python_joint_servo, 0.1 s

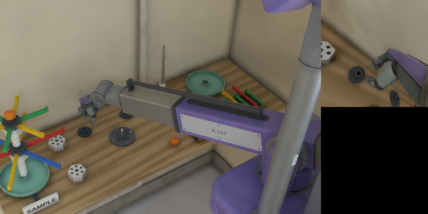R joints -21 76 197 -19 -42 32, 773 256 52, 0 0 -100, 100 0 0, 29, tips 15 26 122, 24 70 123, 6 70 123, -9 31 78, -18 32 70. Torso joints 660. Base. Camera -457 808 1297, 61 -44 -66, -56 -83 3
arm.servo_j([-0.374, 1.323, 0.197, -0.334, -0.736, 0.556])
arm.gripper.move(0.029)
arm.move_thumb(0.015, 0.026, 0.122)
arm.move_index(0.024, 0.070, 0.123)
arm.move_middle(0.006, 0.070, 0.123)
arm.move_ring(-0.009, 0.031, 0.078)
arm.move_little(-0.018, 0.032, 0.070)
torso.move(0.660)
base.move(0.000, 0.000, 0.000)

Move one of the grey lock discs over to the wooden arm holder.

arm.servo_j([-0.416, 1.312, 0.199, -0.366, -0.741, 0.616])
arm.move_thumb(0.015, 0.025, 0.122)
arm.move_little(-0.018, 0.032, 0.071)
